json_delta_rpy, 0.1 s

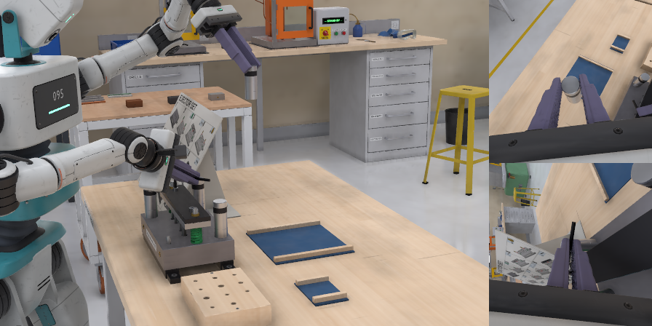R 453 24 167, 23 84 -49, -11 -48 -87, 5. L 554 195 399, 63 -24 -74, -35 -94 0, 29. Base. Camera 954 -1492 636, -23 94 -27, 97 23 -3

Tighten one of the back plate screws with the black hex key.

{"right": {"position": {"x": -1.2, "y": -2.1, "z": 0.0}, "rotation": {"roll": 0.0, "pitch": 0.0, "yaw": -2.4}, "grip": 0.00}, "left": {"grip": 0.00}}
